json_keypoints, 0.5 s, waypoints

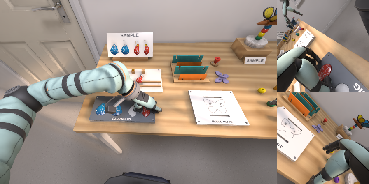R 418 -373 92, 0 0 -100, 100 0 0, 81, tips 13 -10 103, 18 89 104, 3 90 105. L 420 27 17, 0 0 -100, -1 100 0, 25, tips 13 -14 90, 13 -68 91, 6 -36 62. Base. Head 9 38. Camera 223 12 425, 57 12 -81, 14 -99 -4
{"right": {"points": [418.3, -373.5, 211.9, 368.1, -373.3, 91.9, 468.7, -373.4, 91.9], "thumb": [12.6, -10.3, 103.3], "index": [17.8, 89.0, 104.3], "middle": [3.4, 89.6, 105.3]}, "left": {"points": [419.6, 26.9, 136.7, 419.4, 49.6, 16.7, 420.1, 4.5, 16.7], "thumb": [13.3, -14.3, 90.5], "index": [13.0, -67.5, 91.0], "middle": [5.5, -36.5, 61.7]}, "base": [0.0, 0.0, 0.000], "head": [0.151, 0.661]}

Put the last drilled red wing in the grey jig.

{"right": {"points": [418.4, -373.7, 211.7, 368.2, -373.5, 91.7, 468.8, -373.7, 91.8]}, "left": {"points": [487.8, 44.7, 163.9, 476.2, 67.1, 44.6, 478.4, 23.5, 44.1], "thumb": [13.3, -14.0, 90.5], "index": [13.0, -64.6, 91.1], "middle": [5.5, -36.5, 62.7]}, "head": [0.150, 0.661]}
